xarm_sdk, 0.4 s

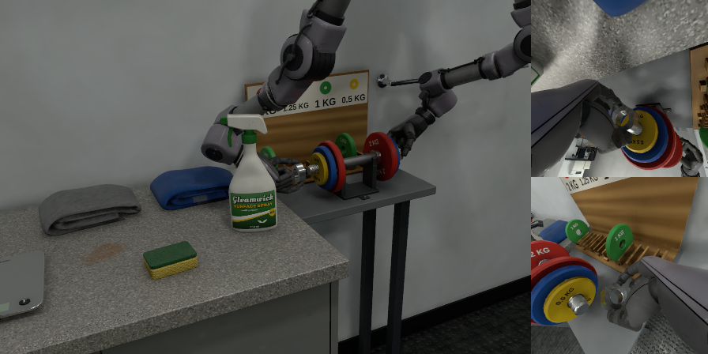R 227 -161 61, -31 72 -62, 94 12 -32, 25, tips 15 21 124, 23 78 125, 5 45 63, -12 43 56, -28 40 50. L 297 193 88, -33 -94 0, 50 -18 85, 25, tips 16 -22 124, 23 -79 125, 5 -45 63, -12 -43 56, -28 -40 51. Base. Camera -516 1016 529, 70 -61 -36, -67 -74 -5
right.set_servo_cartesian([227.3, -161.0, 61.5, -152.6, -45.5, 77.2])
right.set_gripper_position(225)
right.move_thumb(15.1, 20.9, 123.9)
right.move_index(23.3, 78.0, 125.0)
right.move_middle(5.0, 44.6, 63.2)
right.move_ring(-11.8, 43.0, 56.1)
right.move_little(-27.8, 40.3, 50.3)
left.set_servo_cartesian([297.1, 193.5, 87.6, 90.1, 32.2, -19.1])
left.set_gripper_position(221)
left.move_thumb(15.6, -21.6, 123.8)
left.move_index(23.4, -78.7, 124.8)
left.move_middle(5.0, -44.6, 63.1)
left.move_ring(-11.8, -43.0, 56.0)
left.move_little(-27.7, -40.0, 51.2)
base.move(0.0, 0.0, 0.0)

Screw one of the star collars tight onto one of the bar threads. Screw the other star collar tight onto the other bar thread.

right.set_servo_cartesian([206.0, -159.9, 73.6, -117.2, -46.7, 27.2])
right.set_gripper_position(94)
right.move_thumb(23.5, 64.3, 104.9)
right.move_index(19.2, 29.0, 102.4)
right.move_middle(5.0, 44.7, 63.2)
right.move_ring(-11.7, 43.1, 56.1)
right.move_little(-27.6, 40.3, 50.3)
left.set_servo_cartesian([297.2, 193.6, 87.7, 90.1, 32.2, -19.1])
left.set_gripper_position(86)
left.move_thumb(23.3, -64.2, 105.6)
left.move_index(19.2, -29.0, 102.4)
left.move_middle(5.0, -44.6, 63.0)
left.move_ring(-11.7, -43.1, 56.0)
left.move_little(-27.5, -40.2, 51.2)
base.move(0.0, 0.1, 0.0)
